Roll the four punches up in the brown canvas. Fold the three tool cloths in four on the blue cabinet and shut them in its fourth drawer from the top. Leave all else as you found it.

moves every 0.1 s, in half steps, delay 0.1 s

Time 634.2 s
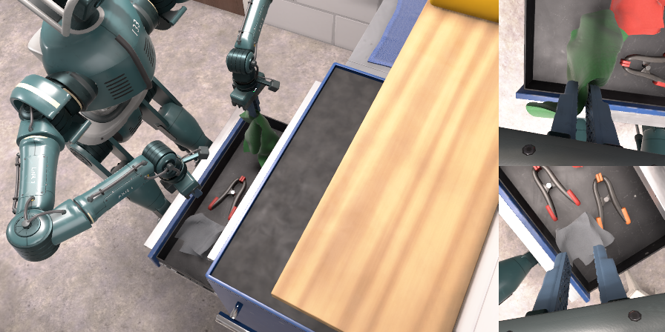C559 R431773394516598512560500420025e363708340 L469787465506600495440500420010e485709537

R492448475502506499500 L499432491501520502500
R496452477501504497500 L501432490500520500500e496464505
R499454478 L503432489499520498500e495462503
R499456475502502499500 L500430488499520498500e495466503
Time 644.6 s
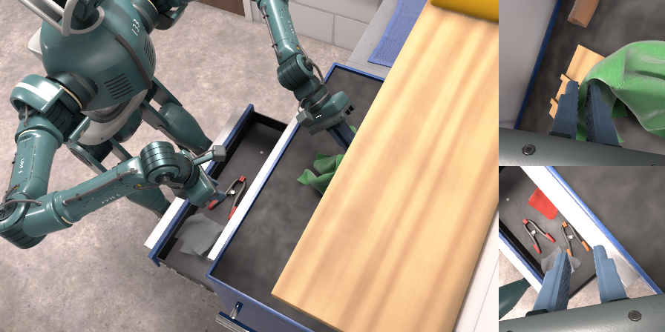C559 R461730372533592520551500414025e371697343 L530730388555563445435573518010e481691491

R557518530501502495500e542496513
R556518528503504494500
R555522526503506494500
R554524524501506495500
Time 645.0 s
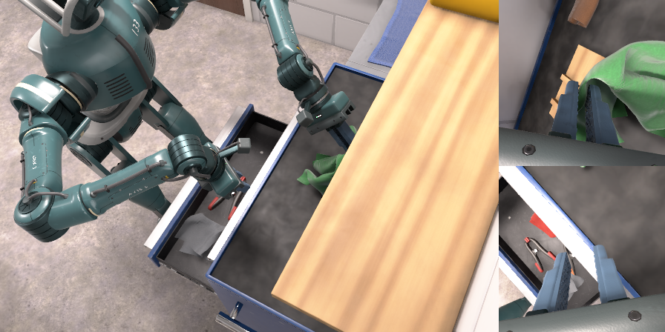C559 R472734378536591521549500413025e381697346 L530730388555563445435573518010e481691491

R554526524501506495500
R554528524504506495500
R553528523502508496500
R541524518501506495500
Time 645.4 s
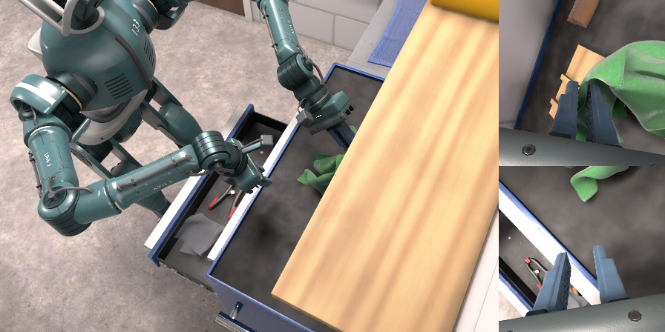C559 R484740384540589521545501411025e391700350 L530730388555563445435573518010e481691491

R529518513501504495500e518500511
R515510505e511496507 L500500500
Re504498502
hold
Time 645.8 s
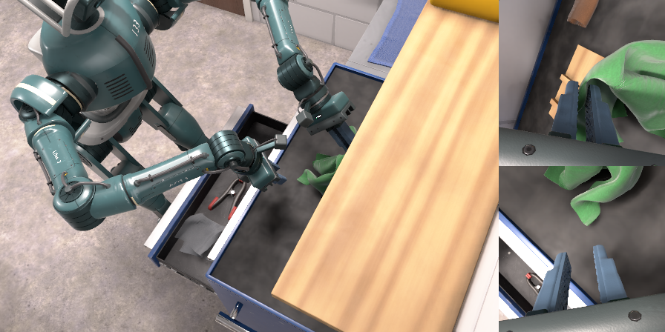C559 R489743386543588520542500409025e394700351 L530730388555563445435573518010e481691491

hold
hold
hold
hold
hold
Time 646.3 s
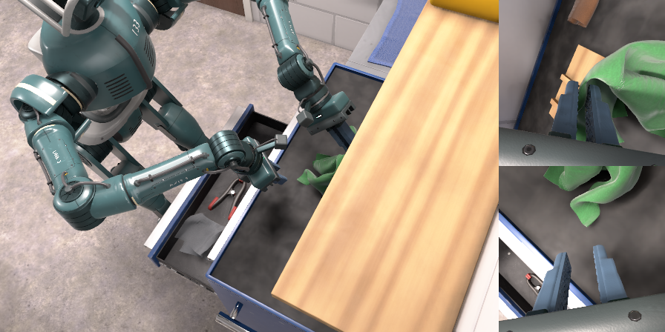C559 R489743386543588520542500409025e393700351 L530730388555563445434573518010e481691491

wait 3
R499500498500498500503 L495492503501500502500
R496500498501496497505 L488482507
R494500497502496496500 L479472512502498503500
R494502497502494496500 L473466513505498504500
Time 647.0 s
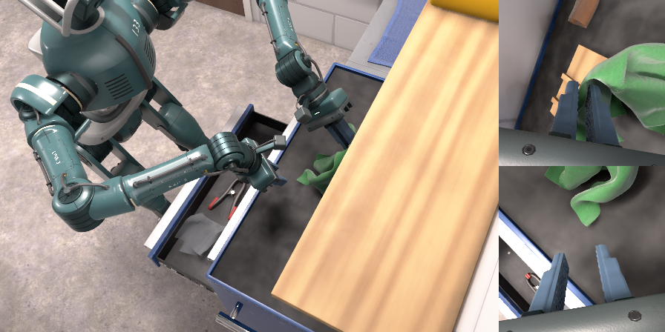C559 R488743386544587522544500410030e392700350 L528727390554564446433572518010e481689493

R494502494502494496500 L474462515506498506500
R493500495501494495505 L472464516506498506500
R494500497501492495500 L472464516506498506500
R493500495501492495500 L472464516508498509500
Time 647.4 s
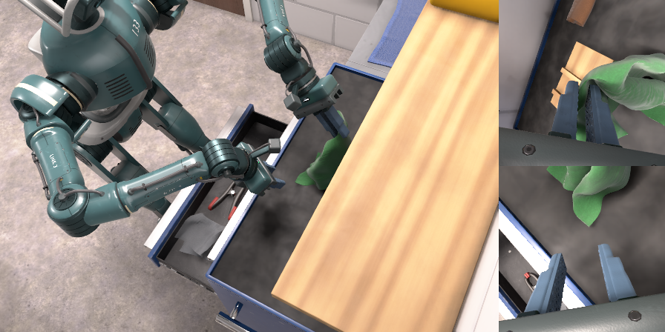C559 R487743385546585526549500413035e389702348 L522719393552568449430569520010e480684495

R493500495504492495500 L472462516511498515500e485472495
R494500497506492494503 L471462517515496517500e481470488
R494500494505492493500 L471464517517496518500
R493498495505492493500 L470466515516498519500
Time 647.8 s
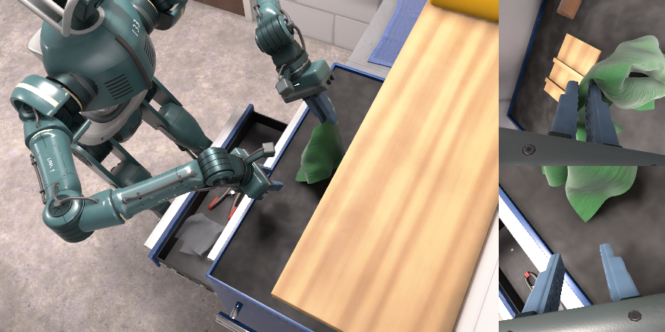C559 R485743384548582531554500416038e386705346 L515710397545579458422557525010e476678493

R493500495505492493500 L472466516516498519500
R494500497505492493504 L474464515516496519500
R495500496505492493500 L476468514519496521500
R495500496505492493500 L476468514522498522500
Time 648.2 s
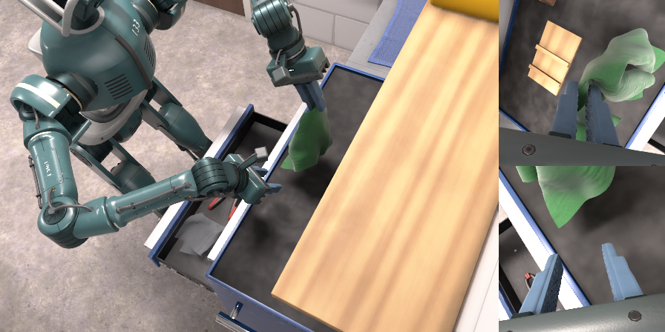C559 R484743383551578537559500420042e382708345 L510702400532590470414541530010e471675486

R495500496505492493500 L478470510520498523500
R495498496507494492500 L480472509520498523500
R495500496506496494500 L486480508517498518500
R496500498504496495503 L490488506511498510500
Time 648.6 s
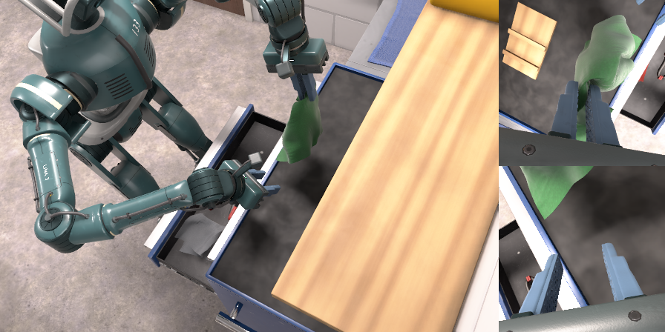C559 R483743382553573543563500422042e380711343 L505696402517597484408522534010e459675468

L497496506
L501498506501498502500
hold
hold
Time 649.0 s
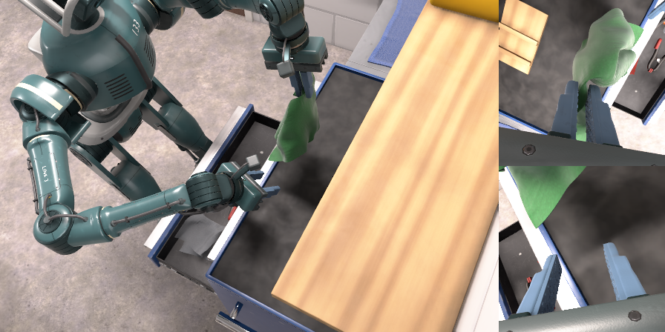C559 R483743382553572544564500423045e379711343 L505696403515598486408519534010e455676464

hold
L502500499
hold
hold
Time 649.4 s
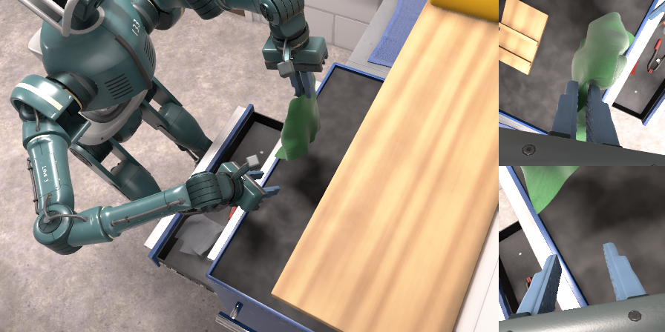C559 R483743382553572544564500423045e379711343 L505696403515598486408519534010e455676463

hold
hold
hold
hold
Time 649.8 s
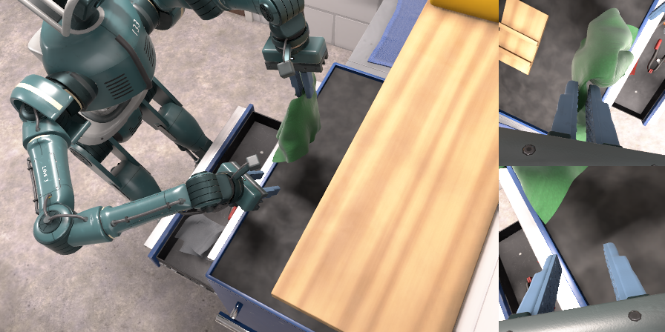C559 R483743382553572544564500423045e379711343 L505696403515598486408519534010e455676463

hold
hold
hold
hold
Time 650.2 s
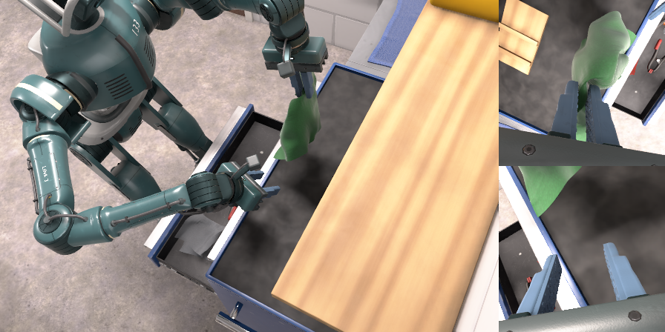C559 R483743382553572544564500423045e379711343 L505696403515598486408519534010e455676463

hold
hold
hold
hold
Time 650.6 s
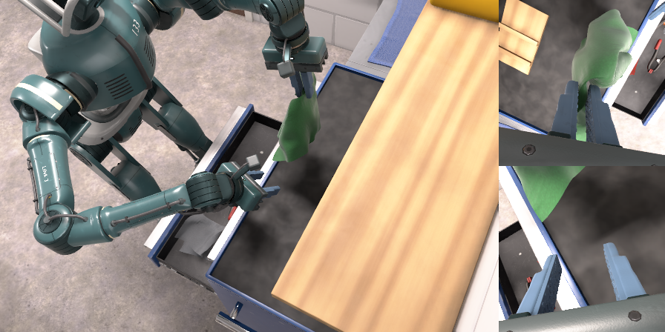C559 R483743382553572544564500423045e379711343 L505696403515598486408519534010e455676463

hold
hold
hold
hold
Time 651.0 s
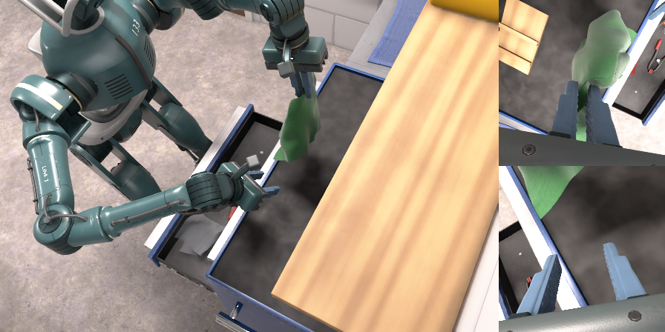C559 R483743382553572544564500423045e379711343 L505696403515598486408519534010e455676463

hold
hold
hold
hold
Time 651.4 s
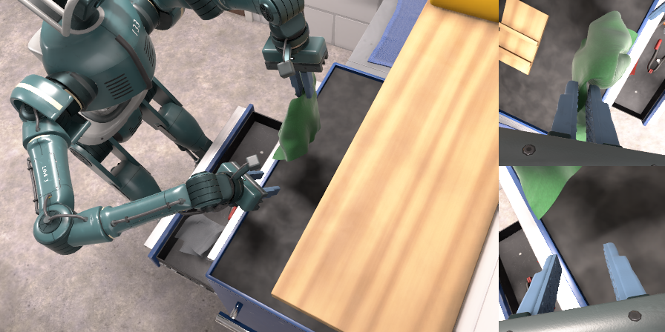C559 R483743382553572544564500423045e379711343 L505696403515598486408519534010e455676463

hold
hold
hold
R498490501504496495500
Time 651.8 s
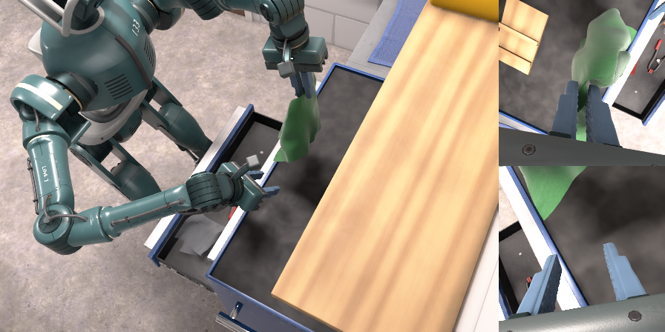C559 R483743382553572544564500423045e379711343 L505696403515598486408519534010e455676463

R496476505508492493500
R498466508512490488500
R500464512516486484500
R500468512518484483500
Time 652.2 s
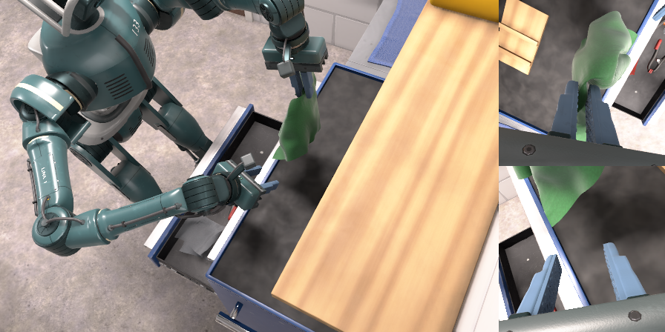C559 R482736383555563555570501429045e378714343 L505696403515598486408519534010e455676463

R500472512516486484500
R504480514516486484500
R507490517517488485500
R512498521515490486500
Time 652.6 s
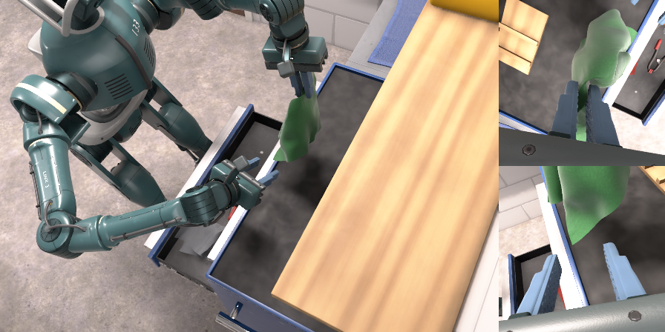C559 R483732386556548568577500436045e378720343 L505696403515598486408519534010e455676463

R517502525514490487500
R518506522511492491500
R515506517509494495500e513512506
R508502509505498497500
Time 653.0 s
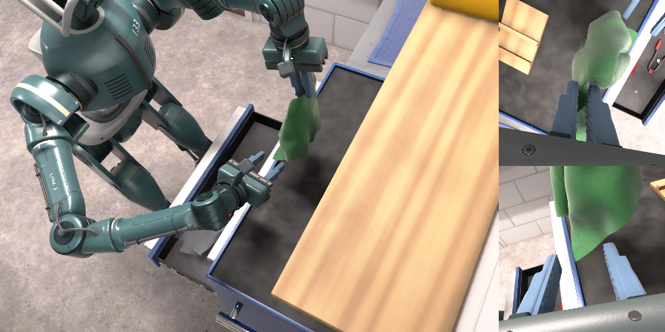C559 R486732391554538575581500441045e382724345 L505696403515598486408519534010e455676463

hold
hold
hold
hold
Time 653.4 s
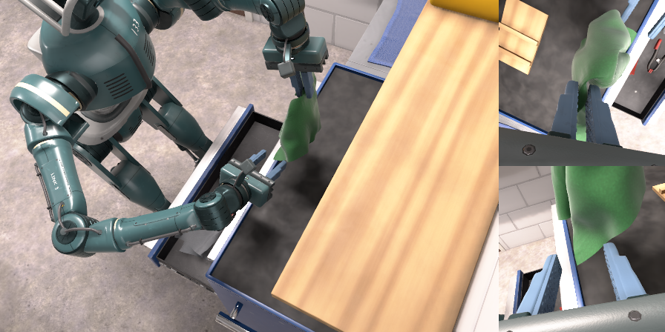C559 R487733391554537575581500441045e382725345 L505696403515598486408519534010e454676463

hold
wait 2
R501500497503500505500
R501500497507500512500
R502502496511500519500
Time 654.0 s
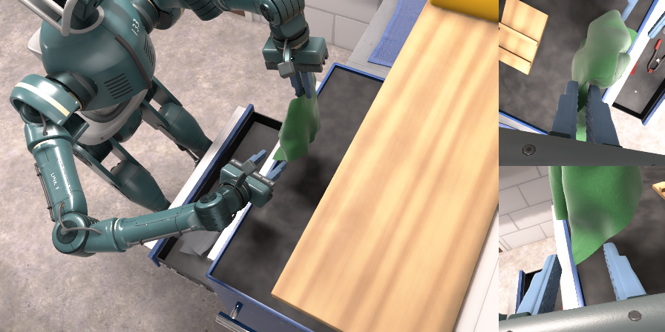C559 R487733391553538576581505441045e383724345 L505696403515598486408519534010e454676463

R501502495514500524497
R501502495516500528500
R500502496516500528500
R501502497515500526500
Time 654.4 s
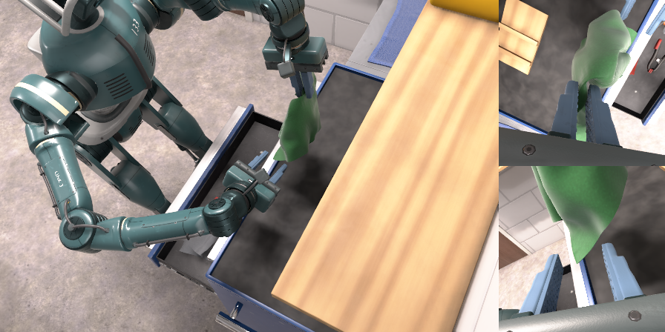C559 R487733390545539581577528443042e387723347 L505696403515598486408519534010e454676463

R500502500515500526500
R499502498516500528500e518490508
R500502500516500528497
R500502500515500526500
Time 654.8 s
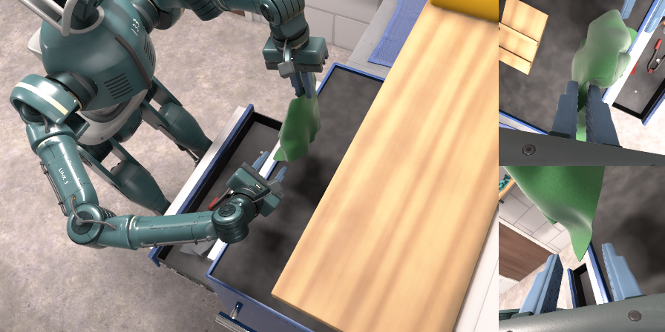C559 R487733390537537585569550448039e392722349 L505696403515598486408519534010e454676463

R499504503514500524500e516512512
R500504504508502514500 Le504500507
R503506510
R506506515500500500500
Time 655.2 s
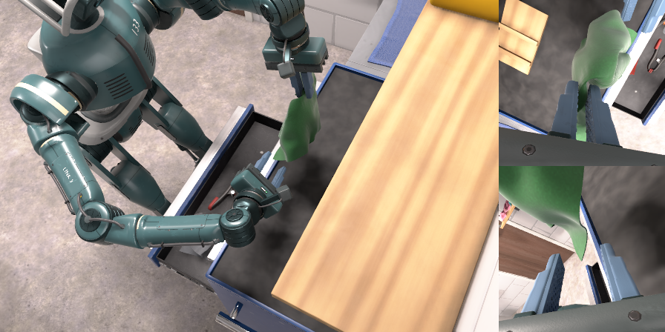C559 R487734391533536587563561451039e394723351 L505696403515598486408519534010e455676463

R508508521500500500497
R507508519500500500500
R505506513
R502502508
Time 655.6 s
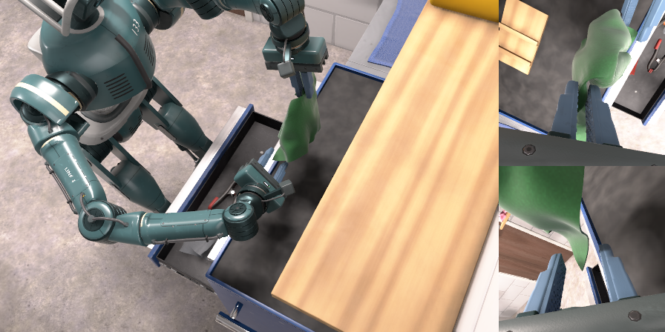C559 R489736395533536587563561452036e395725352 L505696403515598486408519534010e455676463

hold
hold
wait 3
R501502502500500500492
R501506506500500500464
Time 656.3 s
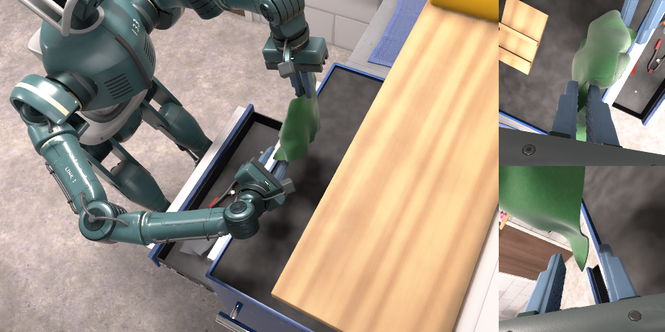C559 R489736395533536587563561452036e395725352 L505696403515598486408519534010e455676463

hold
hold
hold
R500500500
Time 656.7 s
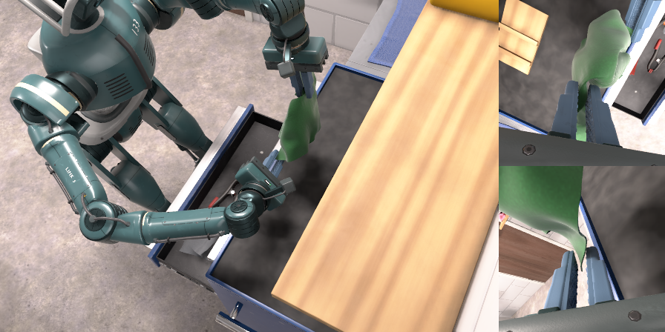C559 R489737396533536587563561452003e395725352 L505696403515598486408519534010e455676463

hold
hold
hold
hold
